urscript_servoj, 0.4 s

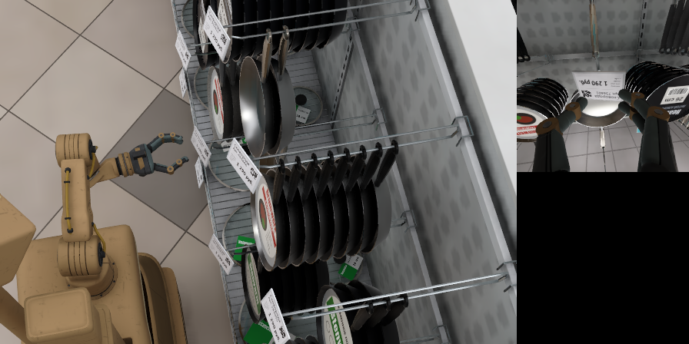R joints 6 62 117 -138 110 53, 333 -253 744, 10 -99 1, 99 10 0, 40, tips 0 -28 122, 10 27 123, -10 27 123. Torso joints 231. Camera -519 -236 2524, 39 -10 -92, -19 -98 3
servoj([0.1132, 1.0783, 2.0335, -2.4015, 1.9117, 0.9251])
rq_move(158)
set_thumb([0.000, -0.028, 0.122])
set_index([0.010, 0.027, 0.123])
set_middle([-0.010, 0.027, 0.123])
set_torso([0.231])

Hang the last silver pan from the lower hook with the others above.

servoj([0.1162, 1.3947, 1.7902, -2.4091, 1.9181, 0.9916])
rq_move(157)
set_index([0.010, 0.026, 0.123])
